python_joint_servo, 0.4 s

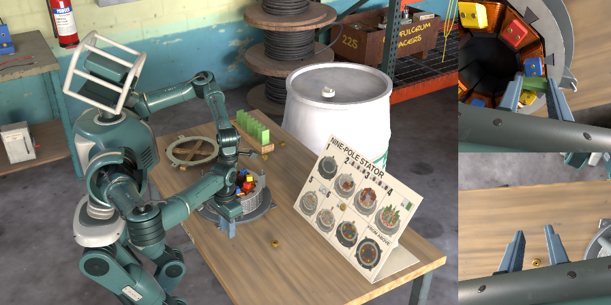R joints 126 71 -123 124 -81 85 21, 361 -301 134, 1 0 -100, -49 87 0, 30. L joints 104 6 -105 94 103 -75 74, 399 -47 100, 0 -1 -100, -18 -98 1, 33. Torso joints 381. Base. Camera 279 -1450 1130, 7 85 -53, 99 -12 -5
right.servo_j([2.194, 1.238, -2.147, 2.172, -1.406, 1.477, 0.359])
right.gripper.move(0.030)
left.servo_j([1.812, 0.113, -1.831, 1.646, 1.806, -1.315, 1.296])
left.gripper.move(0.033)
torso.move(0.381)
base.move(0.000, 0.000, 0.000)

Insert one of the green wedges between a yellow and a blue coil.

left.servo_j([1.808, 0.113, -1.835, 1.649, 1.799, -1.311, 1.298])
left.gripper.move(0.027)
